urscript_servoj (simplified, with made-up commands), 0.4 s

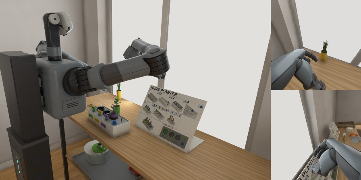R joints 91 81 -68 119 -125 100 -31, 572 -233 372, 70 10 -71, 14 -99 0, 30, tips 17 24 124, 26 70 125, 6 70 125, -13 40 67. L joints 92 90 -119 92 -97 15 -96, 625 363 142, 31 -49 -82, -77 -63 8, 48, tips 17 -2 124, 27 -90 125, 6 -44 75, -13 -40 67. Torso joints 658. Camera -349 -885 616, 71 65 -29, 68 -73 3
right: servoj([1.5917, 1.4176, -1.1872, 2.0837, -2.1739, 1.7395, -0.5375])
right: rq_move(176)
right: set_thumb([0.017, 0.024, 0.124])
right: set_index([0.026, 0.070, 0.125])
right: set_middle([0.006, 0.070, 0.125])
right: set_ring([-0.013, 0.040, 0.067])
left: servoj([1.6075, 1.5719, -2.0726, 1.6073, -1.6908, 0.2669, -1.6668])
left: rq_move(127)
left: set_thumb([0.017, -0.002, 0.124])
left: set_index([0.027, -0.090, 0.125])
left: set_middle([0.006, -0.044, 0.075])
left: set_ring([-0.013, -0.040, 0.067])
set_torso([0.658])

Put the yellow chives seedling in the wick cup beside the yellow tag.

right: servoj([1.5920, 1.4184, -1.1867, 2.0838, -2.1730, 1.7392, -0.5382])
right: rq_move(175)
right: set_ring([-0.013, 0.041, 0.066])
left: servoj([1.5385, 1.2575, -2.0210, 1.2157, -1.7124, 0.3806, -1.3991])
left: rq_move(126)
left: set_middle([0.006, -0.044, 0.074])
left: set_ring([-0.013, -0.040, 0.066])
